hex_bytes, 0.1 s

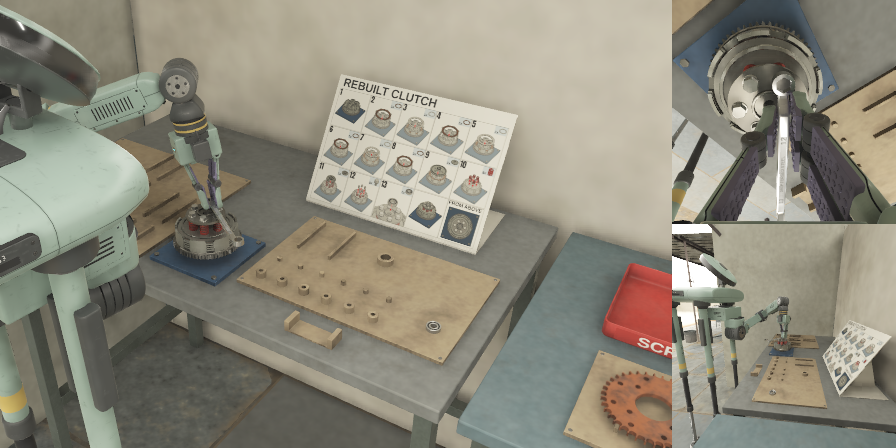R -231 734 1257, 17 98 -4, 89 -14 44, 10. Base. Camera 856, 1 53 85, 100 -3 0

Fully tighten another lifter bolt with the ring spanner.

8187BE7F98447B4AC0FFF800800800
